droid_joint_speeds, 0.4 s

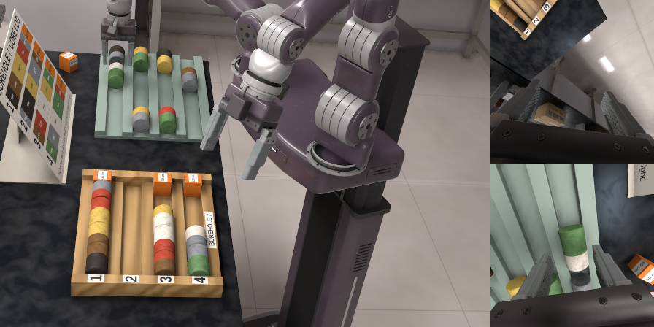R joints 69 70 2 64 0 45 40, 247 -677 941, 0 2 -100, 94 -33 -1, 61. L joints 19 -5 -5 126 0 41 0, 379 296 1295, 37 13 -92, -32 95 0, 94. Torso joints 842. Base. Camera 922 1259 2080, -42 -70 -58, -89 43 13

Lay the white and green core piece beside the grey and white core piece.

[0.01, 0.07, -0.03, -0.10, 0.00, 0.05, 0.00, 0.35, -0.01, 0.00, 0.00, 0.00, -0.01, 0.00, 0.01, 0.00, 0.000, 0.000, 0.000, 0.000]
